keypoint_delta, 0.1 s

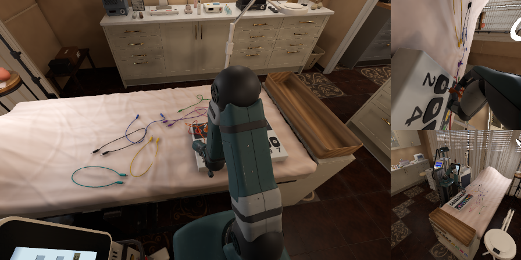R 50 717 523, 38 64 66, -87 1 49, 0, tips 19 37 106, 19 57 107, 6 45 63. Base. Head -12 49. Camera 798, 0 75 66, 100 0 0

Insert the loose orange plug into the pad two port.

R499506505500500500500500500t502521486i504480487m500500500 B500500500
